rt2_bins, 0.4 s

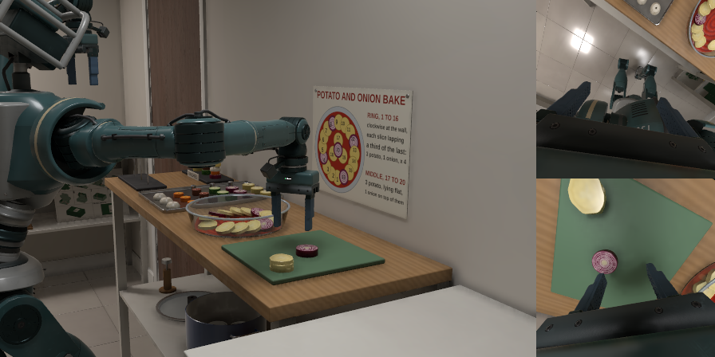R 415 -483 77, 0 -1 -100, -31 95 -1, 66. L 251 142 389, 0 0 -100, 0 -100 0, 110. Base. Camera -504 -1318 420, 70 69 -19, 70 -71 0

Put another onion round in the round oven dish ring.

0 128 101 119 131 130 126 102 128 128 128 128 128 128 0 128 128 128
